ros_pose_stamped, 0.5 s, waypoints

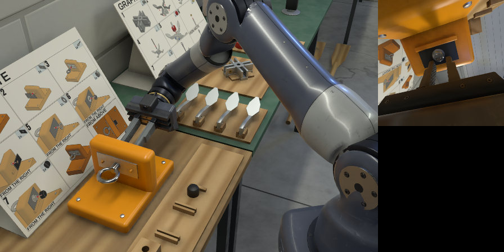R 415 -346 95, 55 80 -21, -82 57 0, 24. Base. Camera 410 379 666, -14 -79 -59, -98 17 -1
pose: {position: {x: 0.4154, y: -0.3457, z: 0.0947}, orientation: {x: -0.361, y: 0.691, z: 0.293, w: 0.554}}
gripper: {position: 0.0241}
base: {forward: 0.0000, left: 0.0000, turn_left: 0.000}

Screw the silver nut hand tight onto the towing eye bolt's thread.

pose: {position: {x: 0.4180, y: -0.3493, z: 0.0677}, orientation: {x: -0.396, y: 0.670, z: 0.247, w: 0.577}}
base: {forward: 0.0003, left: -0.0001, turn_left: 0.000}
